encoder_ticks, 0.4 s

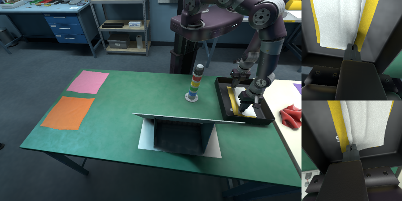R joints -10 72 22 66 0 20 -130, 491 -112 848, 1 0 -100, 64 77 1, 2. L joints -32 52 50 75 -8 3 0, 338 20 847, 0 0 -100, -64 -77 -1, 2. Torso joints 886. Base. Camera 631 -797 1503, -57 32 -76, 53 85 -4
1931,2864,2298,2798,2046,2274,570,2,1689,2643,2612,2902,1962,2082,2043,2,886,0,0,2048

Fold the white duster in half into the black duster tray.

1951,2879,2315,2802,2044,2237,553,1,1650,2675,2636,2849,1954,2077,2091,0,886,0,0,2048
